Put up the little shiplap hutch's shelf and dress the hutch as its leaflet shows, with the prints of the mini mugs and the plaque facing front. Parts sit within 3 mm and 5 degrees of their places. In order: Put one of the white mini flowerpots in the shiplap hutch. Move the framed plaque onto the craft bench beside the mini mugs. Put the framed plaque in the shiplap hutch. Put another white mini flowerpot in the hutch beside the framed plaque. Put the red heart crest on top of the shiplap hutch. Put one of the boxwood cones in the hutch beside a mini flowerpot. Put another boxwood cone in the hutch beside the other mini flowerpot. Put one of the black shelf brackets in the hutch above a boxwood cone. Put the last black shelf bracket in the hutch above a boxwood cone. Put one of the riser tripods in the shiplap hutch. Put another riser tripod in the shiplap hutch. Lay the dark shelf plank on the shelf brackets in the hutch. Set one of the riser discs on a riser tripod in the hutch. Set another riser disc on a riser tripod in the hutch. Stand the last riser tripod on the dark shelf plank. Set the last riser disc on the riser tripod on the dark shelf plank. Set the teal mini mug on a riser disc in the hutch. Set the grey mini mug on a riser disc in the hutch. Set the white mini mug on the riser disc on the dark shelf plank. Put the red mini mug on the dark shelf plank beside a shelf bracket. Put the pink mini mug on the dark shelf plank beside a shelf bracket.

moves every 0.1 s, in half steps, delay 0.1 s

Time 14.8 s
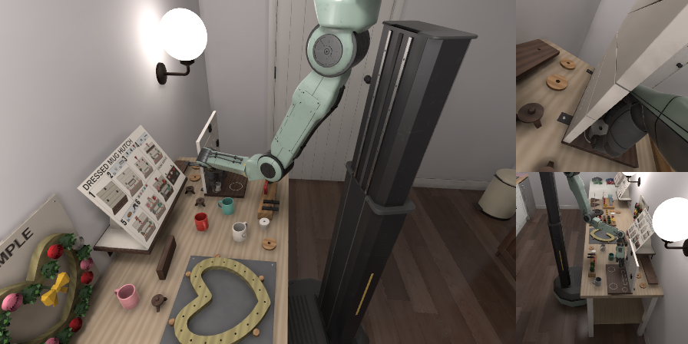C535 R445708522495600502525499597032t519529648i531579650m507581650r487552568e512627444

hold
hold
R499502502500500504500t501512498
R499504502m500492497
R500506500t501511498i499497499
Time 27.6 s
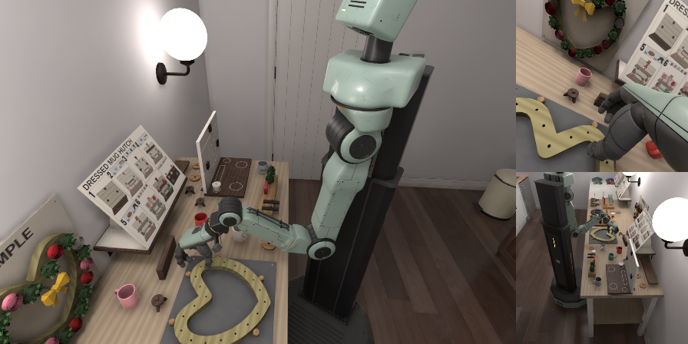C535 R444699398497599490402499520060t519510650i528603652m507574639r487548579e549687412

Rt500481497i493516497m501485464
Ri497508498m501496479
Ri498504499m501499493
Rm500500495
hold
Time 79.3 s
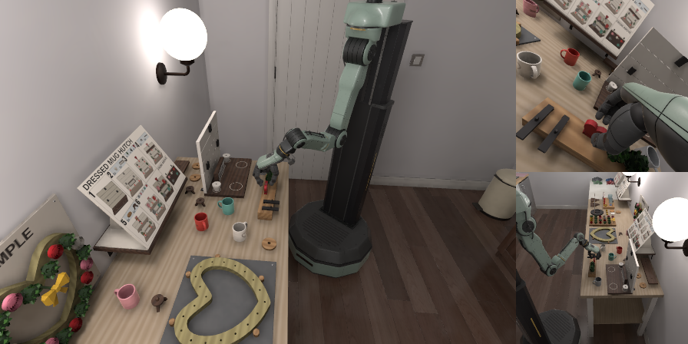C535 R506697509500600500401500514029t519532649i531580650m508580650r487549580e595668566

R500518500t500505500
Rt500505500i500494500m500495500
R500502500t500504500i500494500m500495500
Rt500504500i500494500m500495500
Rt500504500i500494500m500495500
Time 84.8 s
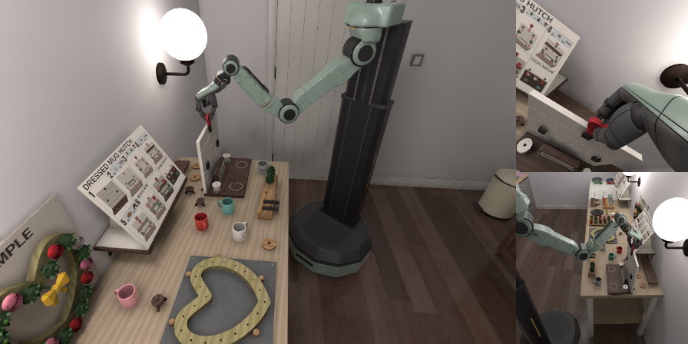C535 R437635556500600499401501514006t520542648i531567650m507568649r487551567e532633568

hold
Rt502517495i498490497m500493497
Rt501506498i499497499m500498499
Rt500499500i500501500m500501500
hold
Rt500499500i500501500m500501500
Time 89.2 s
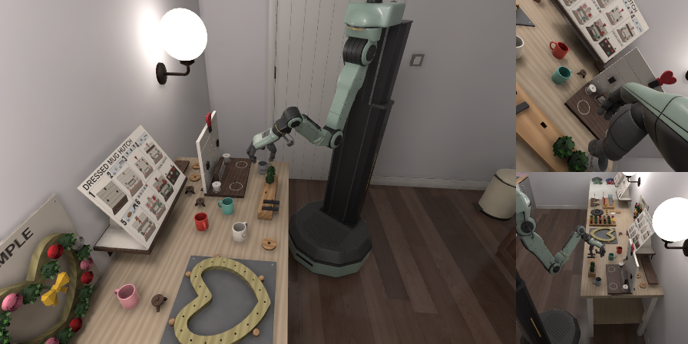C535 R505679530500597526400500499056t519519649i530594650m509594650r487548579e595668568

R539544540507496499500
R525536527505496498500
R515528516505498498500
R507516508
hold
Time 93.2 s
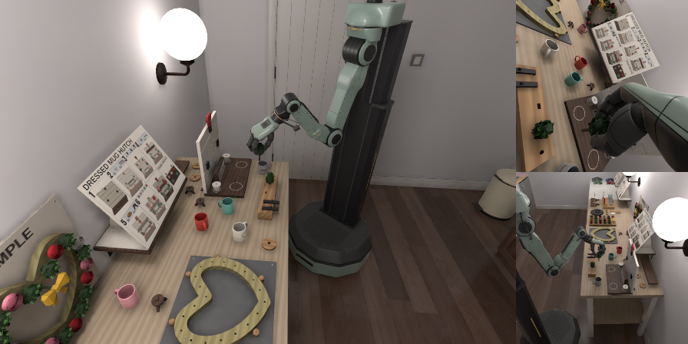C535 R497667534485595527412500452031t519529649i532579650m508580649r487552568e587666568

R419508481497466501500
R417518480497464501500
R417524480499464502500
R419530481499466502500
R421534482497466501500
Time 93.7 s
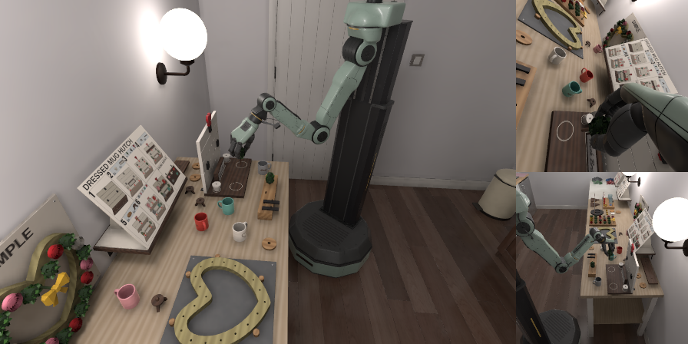C535 R471670528477595521436501423031t519529649i532579650m508580649r487552568e567659566

R425536481497464501500
R430538484497464501500
R440540486497466501500
R448538489497466501500
R460536491497466501500
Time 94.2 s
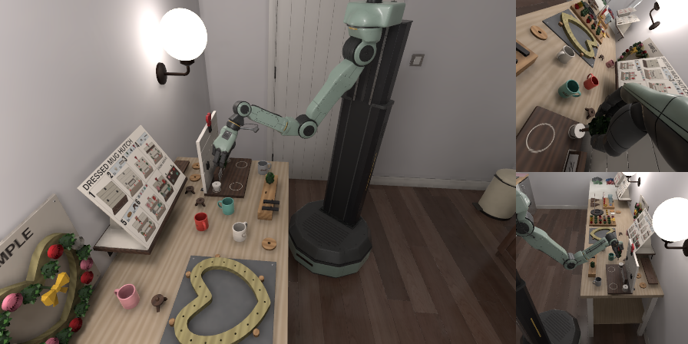C535 R453679524472595512463501407031t519529649i532579650m508580649r487552568e554652567

R472532494499468502500
R485526495499476502500
R494520499497482501500
R498516499500488500500
R500514500500494500500
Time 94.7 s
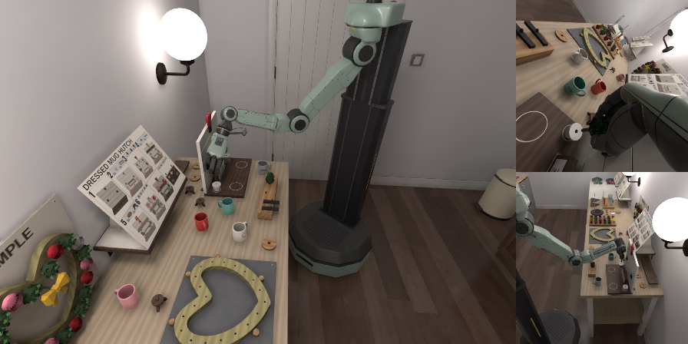C535 R446687522469595503490499401031t519529649i532579650m508580649r487552568e544645568

Rt503513497i498492498m500495498r500500499
hold
R501500498
hold
hold
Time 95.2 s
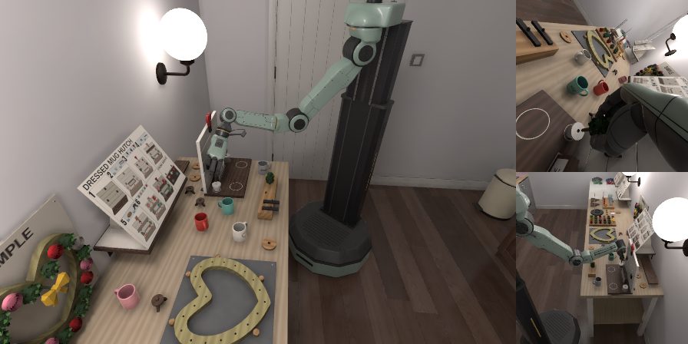C535 R446689522469595502491499400032t520529649i531580650m509580649r487552567e544645568

hold
R500510500503500499500
R501520498506500496500
R501520498
R498516499
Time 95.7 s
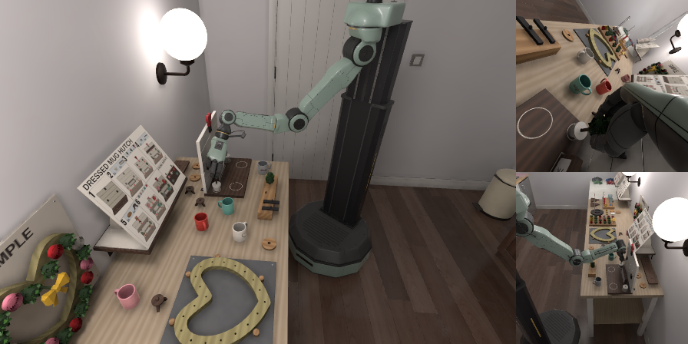C535 R446691522471596505491502400032t520529649i531580650m509580649r487552567e544645567

R500522500
R500526500
R500526500t500514497m500496499
R500520500
R500510500
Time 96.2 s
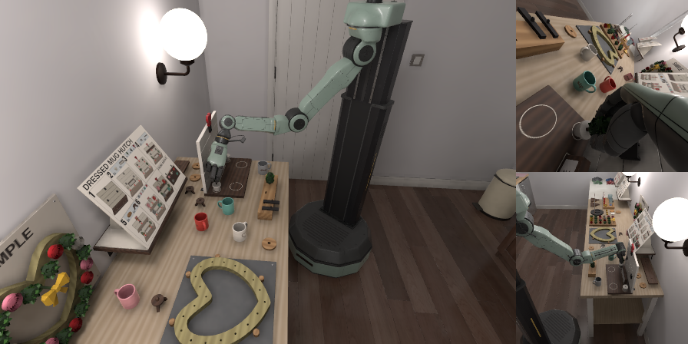C535 R445698522471596505491502400032t520529649i531580650m509580649r487552567e544645567

hold
hold
Rt501510498i499494499m500496499
Rt500503500i500498500m500499500
Rt500499500i500501500m500501500
hold
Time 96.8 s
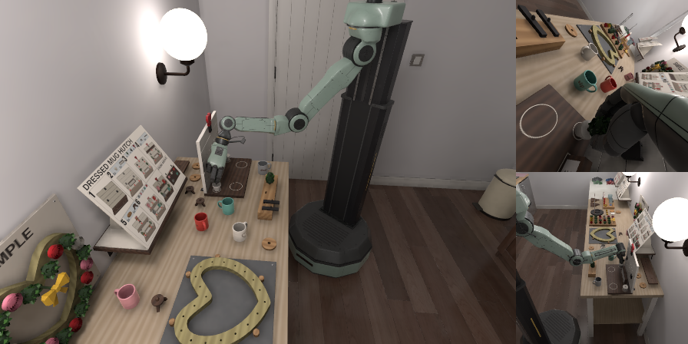C535 R445698522471596505491502400033t519528649i531580651m509581650r487552567e544645567

Rt500499500m500501500
Ri500501500m500501500
Rt500497500i500503500m500503500
Rt500495500i500508500m500507500r500498504
Rt500497500m500505500r500497507
R500500500t500499500i500504500r500497509
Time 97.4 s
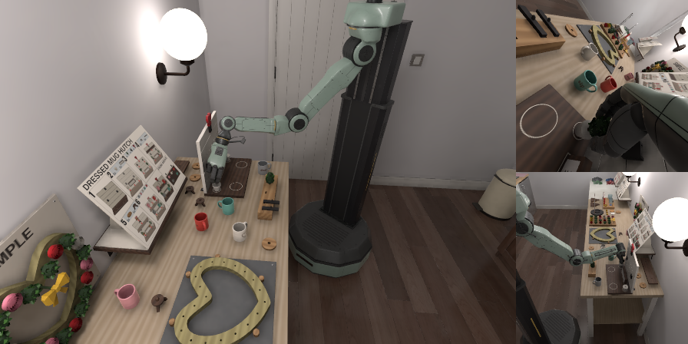C535 R445699522471596505491502400043t519524649i531586650m509586650r487551569e544645567

R500498500t501501500r500498508
R500490500t501498500i500502500m500504500r500499506
R500478500t500497500i500504500m500505500
R500466500
R500460500t500498500
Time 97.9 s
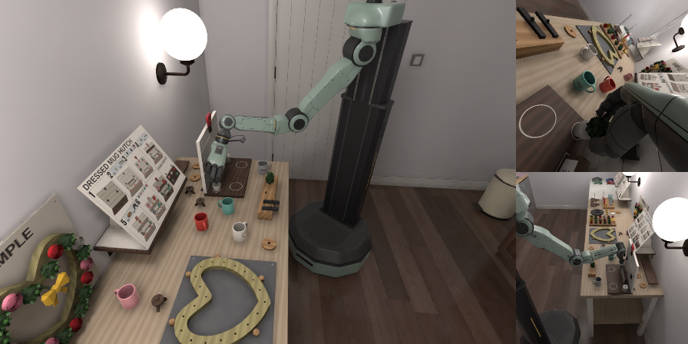C535 R445695522471596505491502400051t519521649i531591650m509591650r487548579e544645567

R500458500
R500464500
R500480500
R500494500
hold
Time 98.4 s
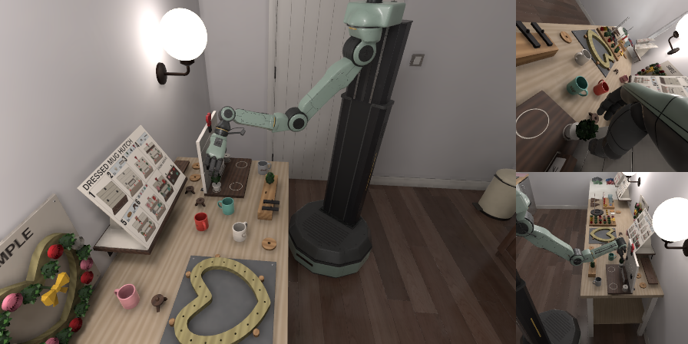C535 R445687522471595505491502400053t519520649i531593650m509592650r487548579e543644567

hold
R511486500500496500500t500498500i500501500m499501500
R525474503500492500500
R551474503498490499500
R577480504498490499500
R593486507500490500500
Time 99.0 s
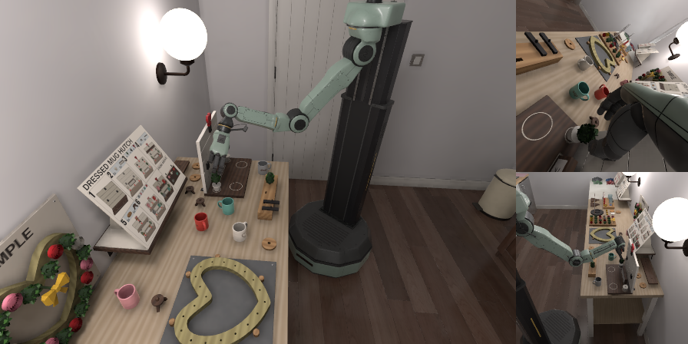C535 R454682522470595502497501400055t519519649i531593650m508593650r487548579e550649568

R602492507500490500500
R602498507500490500500
R602504507499490497500
R604508508499490497500
R604510508501490498500
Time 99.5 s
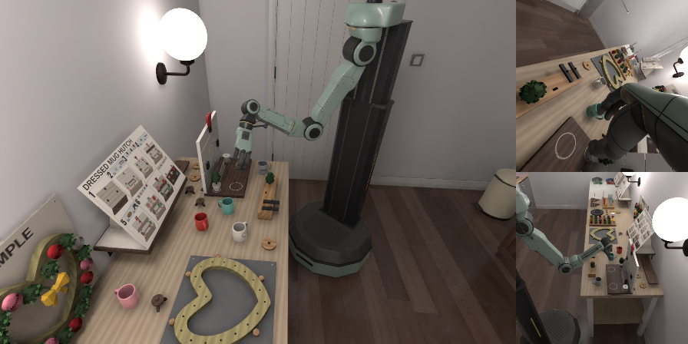C535 R479680524469595499506501400056t519519649i531593650m508593650r487548579e566660571

R602514507501490498500
R600520506499490497500
R583524505499490497500
R564526505501490498500
R540528503501490498500
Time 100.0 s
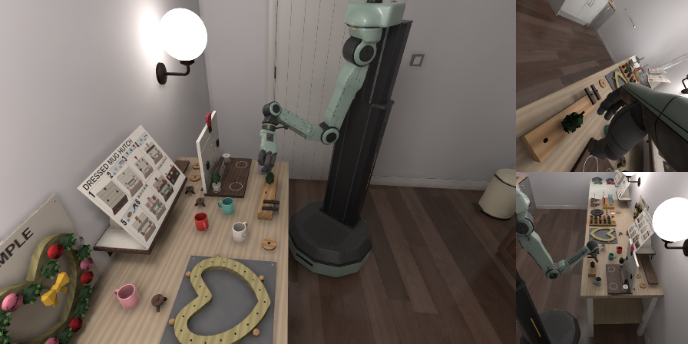C535 R508685526469595495516500401056t519519649i531593650m508593650r487548579e591668576

R522526501498492499500
R509516500
R502506501
hold
hold
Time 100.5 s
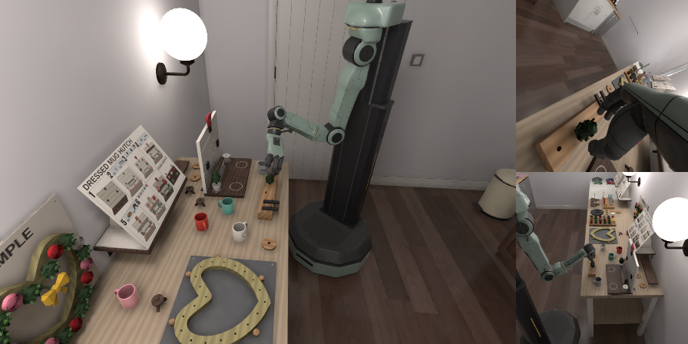C535 R512690526470595493520500402056t519519649i531593650m508593650r487548579e594669577

R500510500
R498524499
R498536499501500498500
R498540499
R500536500
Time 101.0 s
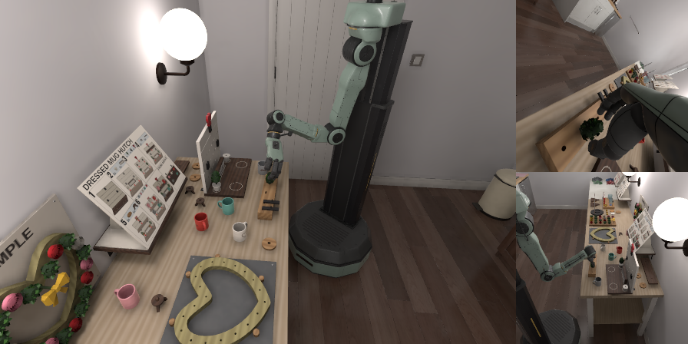C535 R512697526471595494521500402056t519519649i531593650m508593650r487548579e596669577

R500530500t500502500i500497500m500498500
R502522501t500506500i500494500m500495500
R502514501i500494500
R500508500t500505500i500493500m500495500
Rt500504500i500493500m500495500
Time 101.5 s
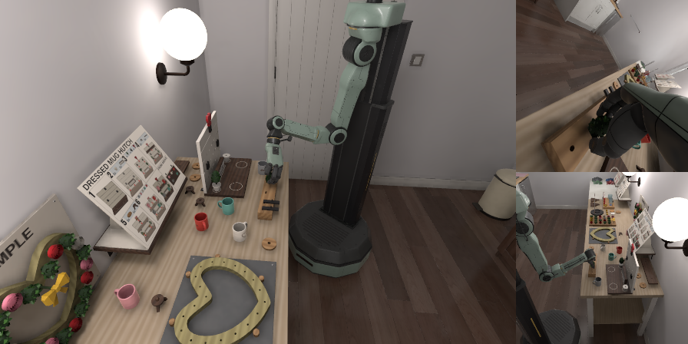C535 R512702526471595494520500402046t519524649i531588650m508589650r487548579e598669578

Rt500504500i500493500m500495500
Rt500504500i500493500m500495500
Rt500505500i500493500m501495500
Rt500500499i500498500m501495500
Ri499499499m500495500
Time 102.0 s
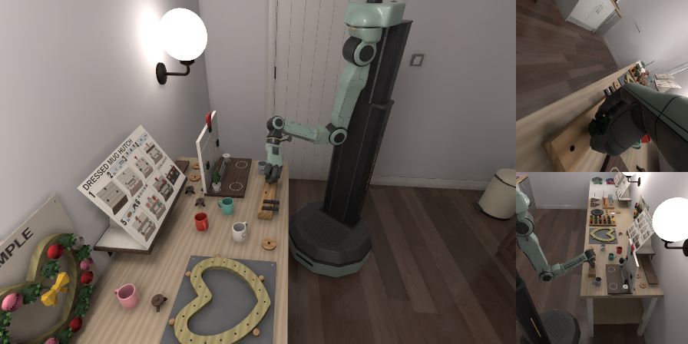C535 R512702526471595494520500402034t519527649i532579651m508581650r487548579e598669578

Rt500506499i499494498m500498499
Rt501514498i499491498m499497498r500501498
Rt501517497i499490498m500496498r500500496
hold
Rt502514497m500495498r500500497
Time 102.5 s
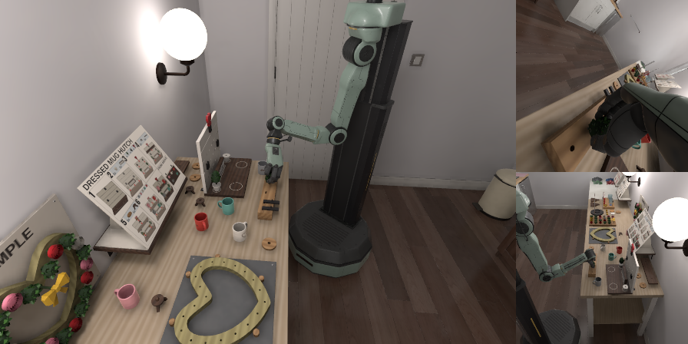C535 R512702526471595494520500402032t519528649i531579651m508580650r487548577e598669578

R500498500r500500497
R499486502r500500497
R499470502r500500497
R496448505r500501497
R488434512
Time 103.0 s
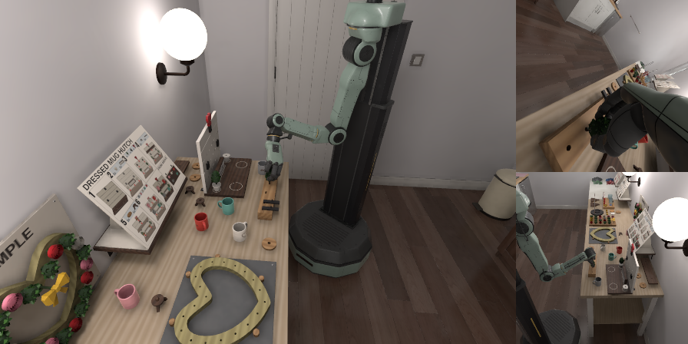C535 R511696526471595493520500402032t519529649i531579651m508580649r487549572e596669577

R465442534502498501500t502516497i498489497m500494498r500501497
R442458559t502518496m500493498
R429472573501498498500t502519496i498488497r500501498
R426480576r500502499
R426484576500498500500
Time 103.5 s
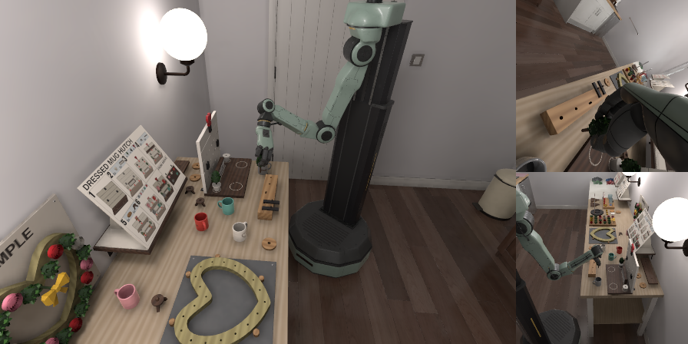C535 R498685540471595493522500402031t519529649i531578651m508580650r487550568e583666578

R427488574m499492497r499501499
R427490574
R427492574
R429494575502498501500
R428496577
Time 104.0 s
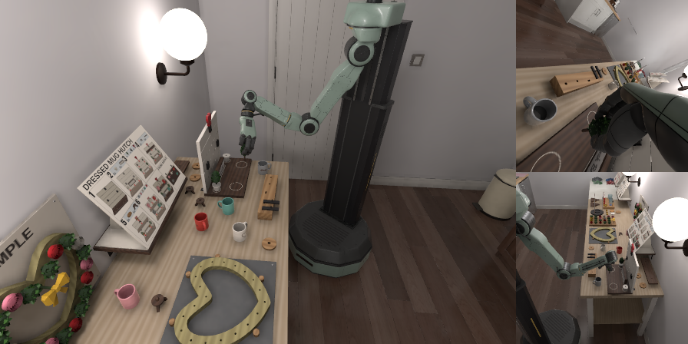C535 R478682561471595492523499403031t519529649i531578651m507580649r486551567e564659585

R428498577
R429500575502500501500
R430506572
R435510567502498501500
R450516552
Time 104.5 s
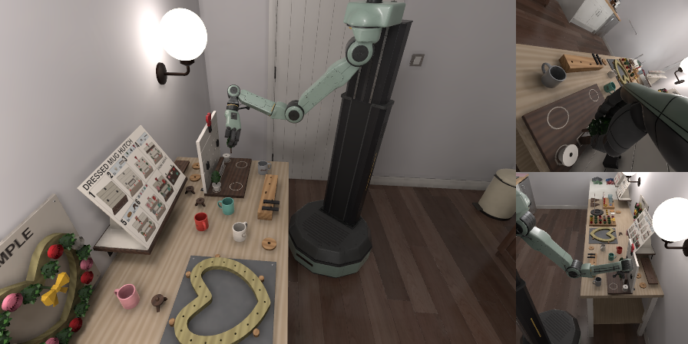C535 R458683582472596492525499403031t519529649i531578651m507580649r486551567e545646595

R466520535
R483522519
R492520507
hold
R501504498500500500500
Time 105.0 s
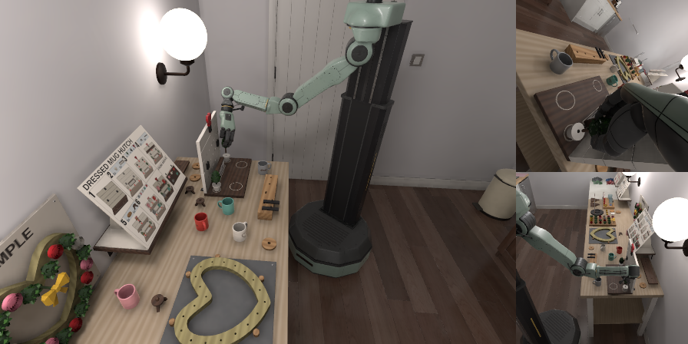C535 R451688590471595492526500403031t519529649i531578651m507580649r486551567e537637600

hold
hold
R499508497503500499500
R499516497506500496500
R499518497
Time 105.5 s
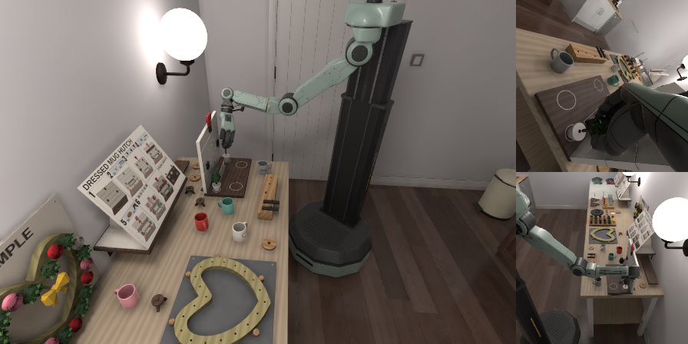C535 R451691589473596494526501403031t519529649i531578651m507580649r486551567e537637599

R498518499501500498500
R500520500
R502524501
R502526501
R500520500
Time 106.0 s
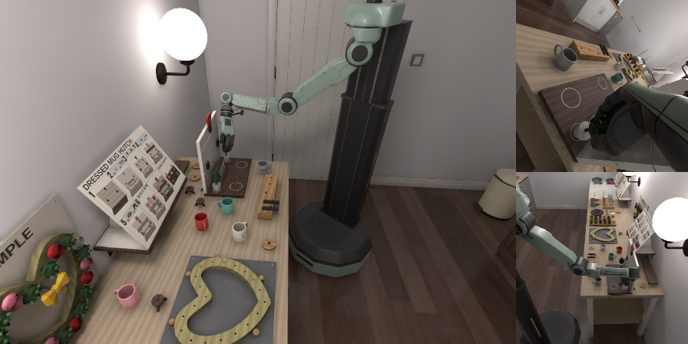C535 R451696589474596494526501403031t519529649i531578651m507580649r486551567e536636599

R500510500
hold
hold
Rt502510498i499494498m500497499
Rt499500500i500499500m500499500
Rt500499500i500501500m500501500
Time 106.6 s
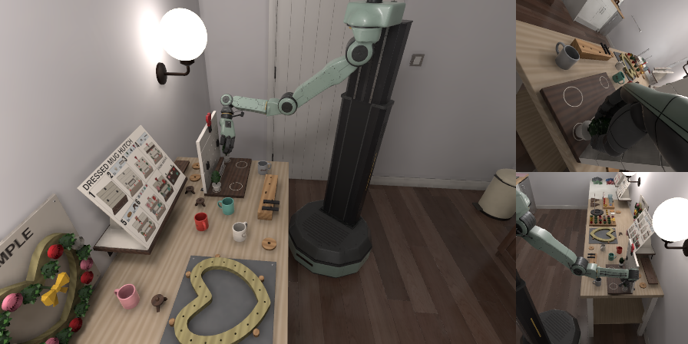C535 R451698589474596494526501403031t519529649i531578651m507580649r486551567e537637599

hold
Rt501500500i500501500m500501500
Rt500499500i500501500m500501500
Rt500496500i500505500m500505500r500500501
Rt501496500i499509499m500507500r500498506
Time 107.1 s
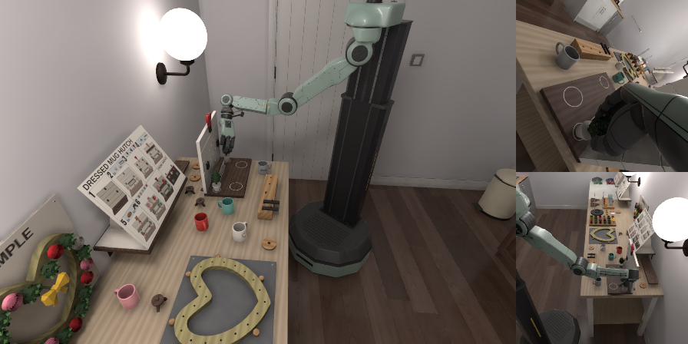C535 R451698589474596494526501403036t518526649i532580651m507582650r486551567e537637599

Rt501498500i499507499m500504500r501497508
Rt501501500i499503499r501497508
R500494500t500499500i500501500m501501500r501499506
R500484500t500496500i500504500m501505500r500500504
R501472498t500496500r500500503
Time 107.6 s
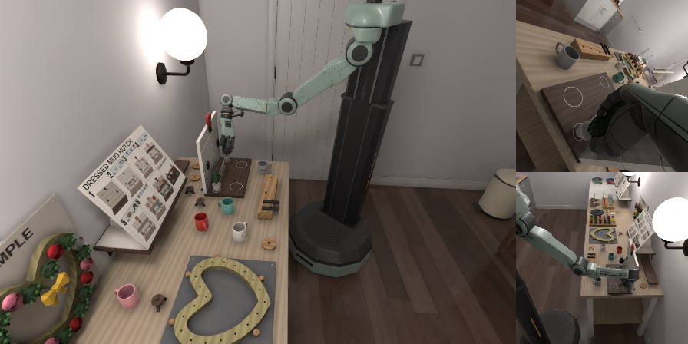C535 R451697589474596494526501403045t519523649i531588650m508587650r487548577e537637599

R500462500m500504500
R500458500r500500501
R500460500
R500470500
hold
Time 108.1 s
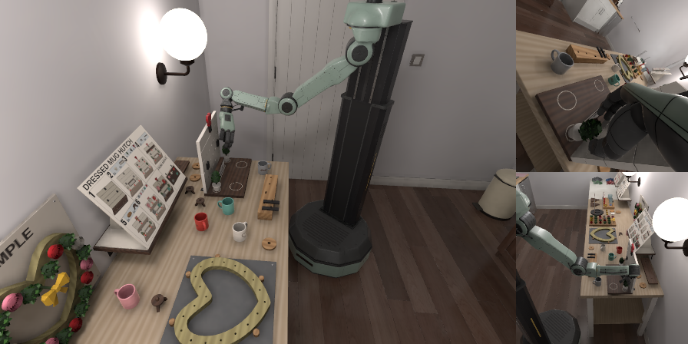C535 R451687589473596494526501403053t519520649i531592650m508592650r487548580e537637599

hold
hold
hold
R506486487500504500500t500504500i500497500m500497500
R514472474501508498500t500508500i500493500m500493500
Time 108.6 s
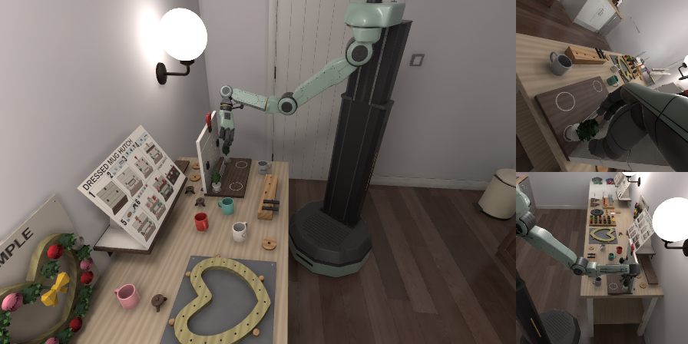C535 R451685588474596494524501403052t519520649i531591650m508592650r487548580e537637599

R529470450501510498500t500511500i500490500m500490500
R543472429499510497500t500511500i500489500m500489500
R551478416499510497500t500503500i500499500m500499500
R555484408499508497500t501508498i500496499m500496499r500500498
R556490405499508497500t500501500i500498500m500498500r500500501
